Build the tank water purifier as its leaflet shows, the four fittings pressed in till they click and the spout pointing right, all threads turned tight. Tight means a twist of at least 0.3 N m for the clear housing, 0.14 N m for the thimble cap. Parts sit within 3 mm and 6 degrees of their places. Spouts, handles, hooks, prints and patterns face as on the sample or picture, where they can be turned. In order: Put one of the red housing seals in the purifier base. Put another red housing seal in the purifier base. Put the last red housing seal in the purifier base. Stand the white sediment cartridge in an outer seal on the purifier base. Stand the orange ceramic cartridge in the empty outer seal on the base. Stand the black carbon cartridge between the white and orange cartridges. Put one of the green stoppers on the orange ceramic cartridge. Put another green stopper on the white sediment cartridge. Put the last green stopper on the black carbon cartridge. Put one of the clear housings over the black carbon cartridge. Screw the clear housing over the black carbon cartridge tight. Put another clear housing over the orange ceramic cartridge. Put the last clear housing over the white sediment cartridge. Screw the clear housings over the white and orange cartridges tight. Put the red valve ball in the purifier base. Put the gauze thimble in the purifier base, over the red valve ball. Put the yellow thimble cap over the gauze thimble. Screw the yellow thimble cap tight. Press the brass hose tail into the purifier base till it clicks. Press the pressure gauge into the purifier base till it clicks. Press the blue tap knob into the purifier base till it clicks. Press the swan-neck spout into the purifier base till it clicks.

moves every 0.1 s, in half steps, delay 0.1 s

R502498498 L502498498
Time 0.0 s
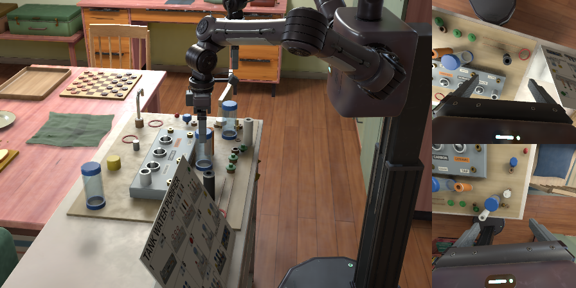C529 R518662687500600500497500600110e581578727 L494673573500600500503500400110e555587532

R504492498 L502494500
R504480500e496480496 L504480500e496484504
R502464500e494464496 L504462500e496466504
R502454498e494456496 L504454498e496458504
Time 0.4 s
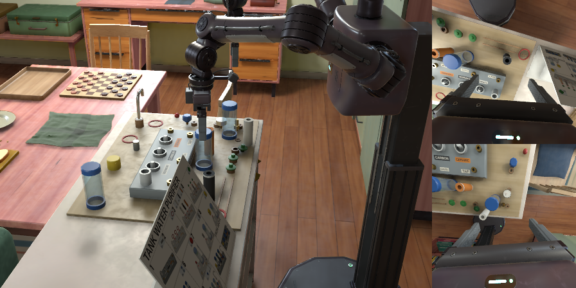C529 R518658687500600500497500600110e581574727 L494668573500600500503500400110e555583532

R504454498e494456496 L504456498e496460504
R504460498e494458496 L502460498e494462504
R502474498e492468496 L502474498e494472504
hold
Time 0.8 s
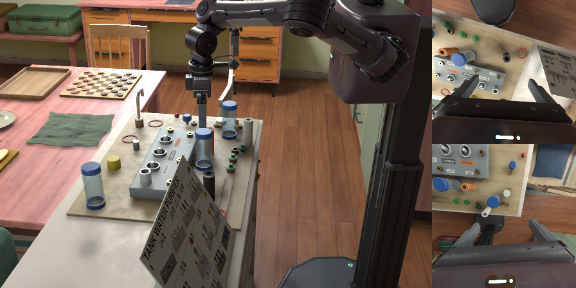C529 R518649687500600500497500600110e581565727 L494660573500600500503500400110e555574532

L502500500
hold
hold
hold
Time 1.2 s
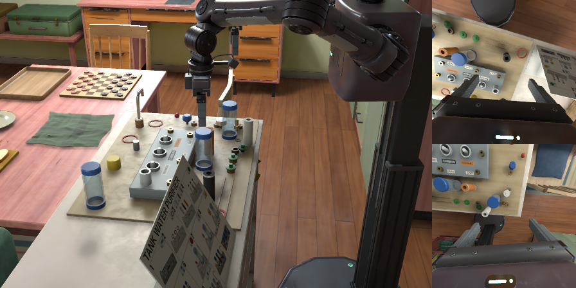C529 R518649687500600500497500600110e581565727 L494660573500600499503499400110e555574532

R504498500
R504498502
R504498508500502500500
R505496514500506502500
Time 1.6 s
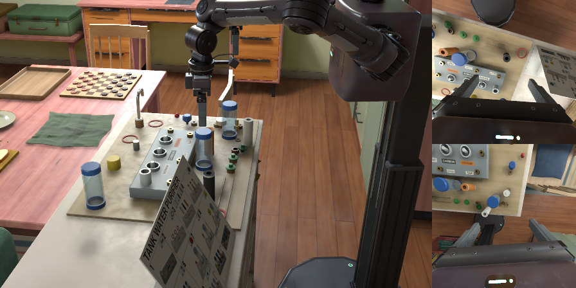C529 R518649688500600500497500600110e582565727 L494660573500600500503500400110e555574532

R505496522500508502500
R507496528498510502500e514500507
R509496534498512502500e520500509
R512498538498512502500e523504511
